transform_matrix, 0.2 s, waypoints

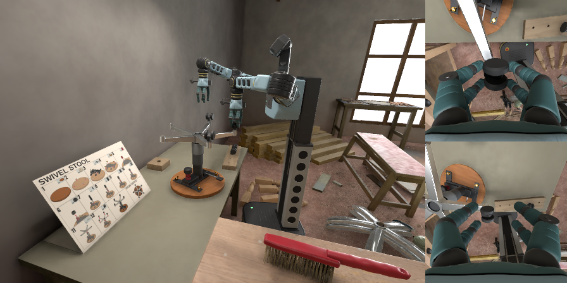R 537 4 469, 0 0 -100, -22 -98 0, 58, tips 19 -37 131, 19 37 131, -19 37 131, -19 -36 131. L 331 227 378, -2 -1 -100, -24 -97 1, 36, tips 18 26 130, 19 -27 130, -19 -26 130, -19 26 130. Base. Camera 383 1359 670, 6 -94 -34, -100 -7 2
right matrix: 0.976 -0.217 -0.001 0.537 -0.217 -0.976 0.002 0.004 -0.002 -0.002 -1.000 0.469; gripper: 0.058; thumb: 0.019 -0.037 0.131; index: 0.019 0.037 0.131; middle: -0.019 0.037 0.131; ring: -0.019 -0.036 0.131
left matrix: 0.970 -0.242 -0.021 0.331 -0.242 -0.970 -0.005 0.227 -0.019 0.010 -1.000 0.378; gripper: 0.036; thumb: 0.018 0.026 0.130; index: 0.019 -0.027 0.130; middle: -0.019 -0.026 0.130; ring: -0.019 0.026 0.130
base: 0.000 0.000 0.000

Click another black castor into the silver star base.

right matrix: 0.976 -0.217 0.000 0.536 -0.217 -0.976 0.003 0.004 0.000 -0.003 -1.000 0.470; gripper: 0.057; middle: -0.019 0.038 0.131; ring: -0.019 -0.037 0.131
left matrix: 0.969 -0.244 -0.021 0.330 -0.244 -0.970 -0.005 0.228 -0.019 0.010 -1.000 0.385; gripper: 0.021; thumb: 0.018 -0.005 0.116; index: 0.019 0.019 0.104; middle: -0.018 0.020 0.104; ring: -0.018 -0.019 0.103
